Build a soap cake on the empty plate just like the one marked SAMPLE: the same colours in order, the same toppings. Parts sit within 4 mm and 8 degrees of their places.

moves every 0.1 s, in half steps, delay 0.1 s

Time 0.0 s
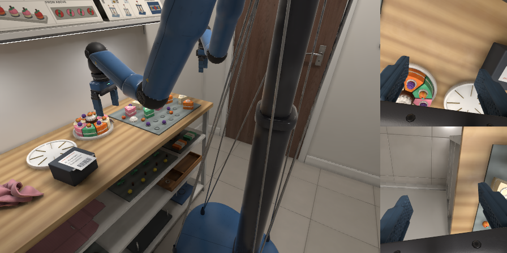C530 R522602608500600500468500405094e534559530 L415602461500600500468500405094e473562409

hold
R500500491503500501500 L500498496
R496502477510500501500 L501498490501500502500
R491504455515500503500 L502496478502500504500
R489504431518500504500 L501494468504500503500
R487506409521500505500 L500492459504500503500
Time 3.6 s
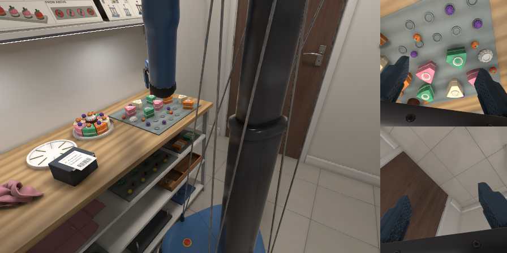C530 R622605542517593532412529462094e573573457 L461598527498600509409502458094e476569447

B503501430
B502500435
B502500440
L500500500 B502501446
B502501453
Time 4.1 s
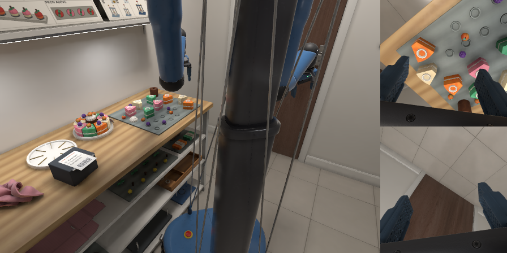C530 R648606518525593526405529486094e580573448 L489598544500600509402502482094e483569463

B501500460
B501500468
B501501476
B500500484
B500500492
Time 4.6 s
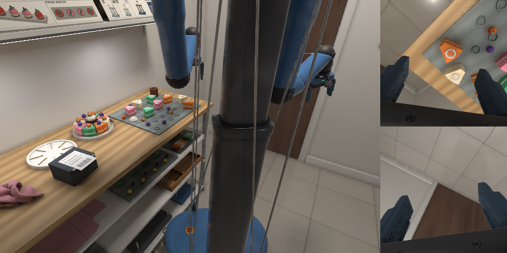C530 R658606504528593523404529498094e582573443 L504598550502600509400502495094e488569472

hold
hold
hold
hold
hold
R500502500 L500502500
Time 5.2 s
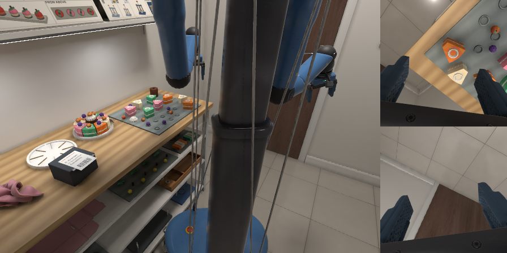C530 R659605503528593523404529499094e582573442 L505598550502600509400502496094e489569472

R500510500e500512500 L500510500e500512500
R500526500e500528500 L500526500e500528500
R500540500e500538500 L500540500e500540500
R500550500e497540499 L500550500e500542496
R500548500e497540499 L500548500e500542496
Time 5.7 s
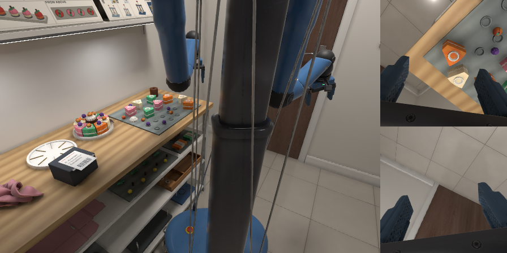C530 R659611503528593523404529499094e582578442 L505604550502600509400502496094e489574472

R500542500e499540498 L500542500e499540498
R500538500e500540500 L500538500e500540500
R499538498e500540500 L500538500e500540500
R500538500e500540500 L500536500e500540500
R500530500e503540501 L500530500e501538502
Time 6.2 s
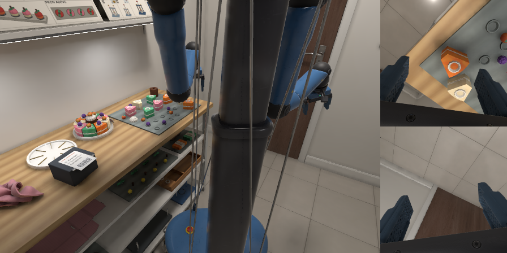C530 R659624503528593523404529499094e582589442 L505616550502600509400502496094e489585472

R500514500e504530503 L500516500e500528504
hold
hold
hold
hold
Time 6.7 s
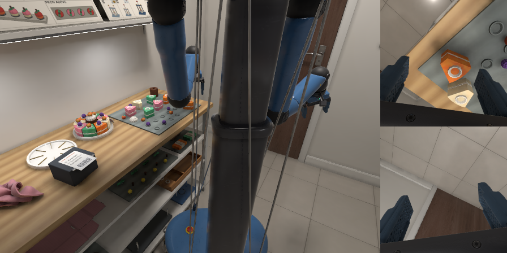C530 R659627503528593523404529499094e582595442 L505620551502600509400502496094e489591472

L486504496500498500500
L470508491500494500477
L446510484500490500500
L425510479500486500500
L406514474498482501500
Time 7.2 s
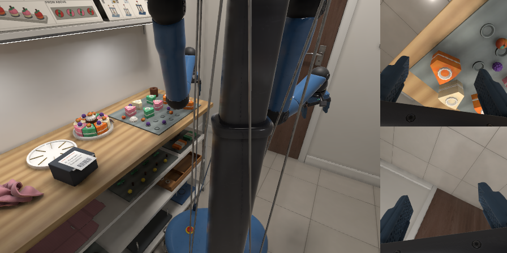C530 R659628503528593523404529499094e582595442 L499621549501600509400502491094e487592469

L392514470496480502500
L389514467495478503500
L389516467495478503500
L388516470496480500500
L390514469496480500500
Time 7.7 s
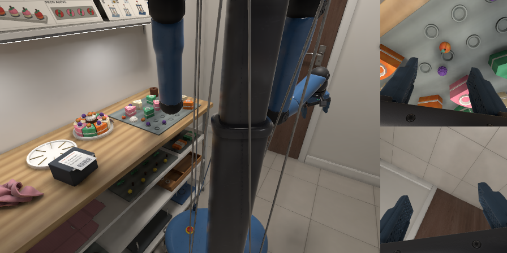C530 R659628503528593523404529499094e582595442 L470625540499600506404501473071e480594462

R500500500 L401512472494480501500
L417512477494484501500
L439510483494490501500
L460508490496492500500
L482504496
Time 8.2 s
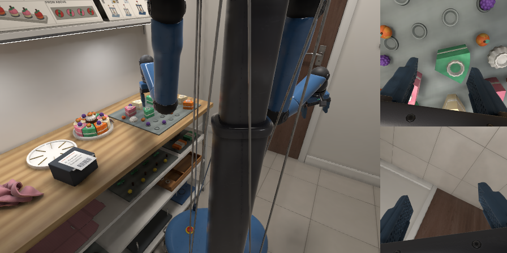C530 R659628503528593523404529499094e582595442 L445629533500600501409500458071e475594462

hold
hold
hold
hold
L498510501
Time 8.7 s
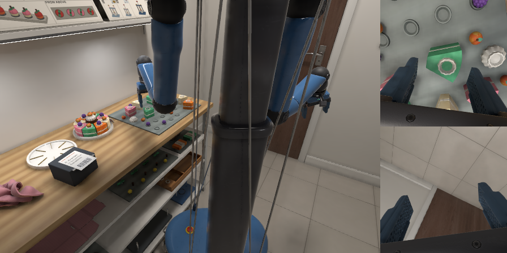C530 R659628503528593523404529499094e582595442 L443630533500600501410500456071e474593463

L497520504
L497530504
L498536501
L500534500
L500524500500502500476
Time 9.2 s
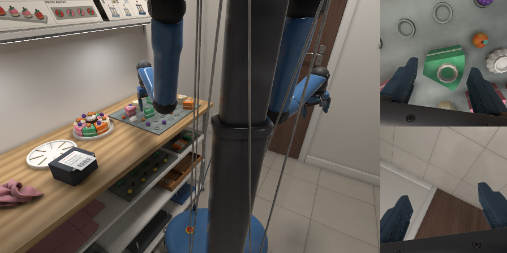C530 R659628503528593523404529499094e582595442 L443637533500600500410500456071e475594462

L500514500
L500508500500500500500
hold
L500500500
hold
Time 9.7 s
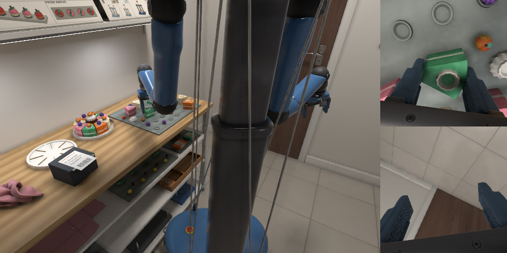C530 R659628503528593523404529499094e582595442 L443640534500600500410500457054e475594462

hold
hold
L500500500500500500490
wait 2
L500470500
L499440498
L490434490507506505500
L478442476516514509500
L460448460515524510500
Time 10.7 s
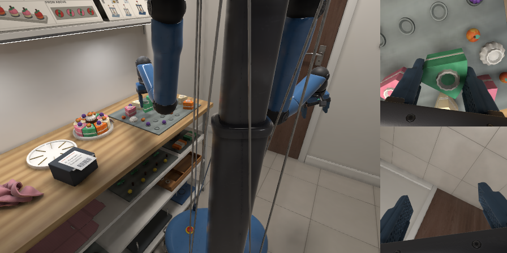C530 R659628503528593523404529499094e582595442 L441629532497600504408499460054e475594462

L442452447509534513500
L424456436507542517500
L413460429503548519500
L410464426498550522500
L409468425494550522500
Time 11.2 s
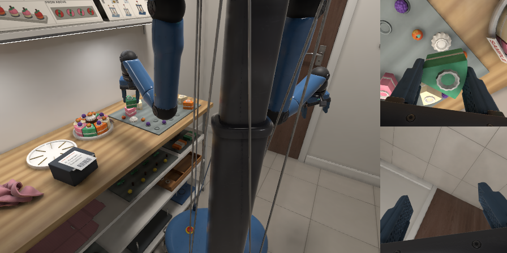C530 R659628503528593523404529499094e582595442 L422616516488598516401488496054e476595453

L409472425489550522500
L410476426485550519500
L409482429484548516500
L406488428482548512500
L406494428480550509500
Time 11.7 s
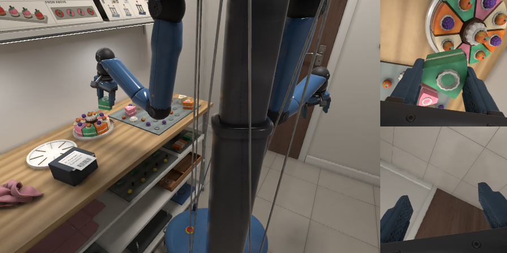C530 R659628503528593523404529499094e582595442 L397610495478597513414475544054e470594452

L404498429481550506500
L403502427480550502500
L403508427479550500500
L403514427481550494500
L404522429484550491500
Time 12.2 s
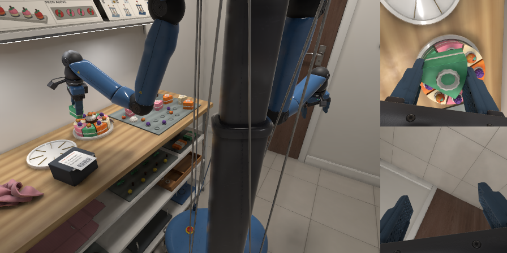C530 R659628503528593523404529499094e582595442 L371611475482598506446485583054e452590453

L414530438487546489500
L426540447490538490500
L447554461493528488500
L466566475496518489500
L481568490497508490500
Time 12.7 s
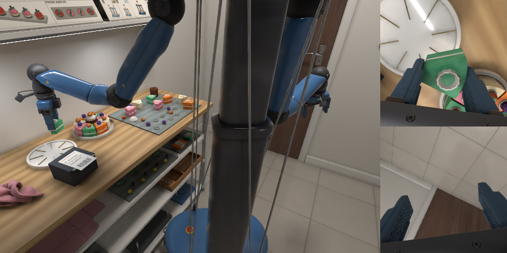C530 R659628503528593523404529499094e582595442 L351623461495600501477498597054e433581450

L493558499498502492500
L499534503
hold
hold
hold
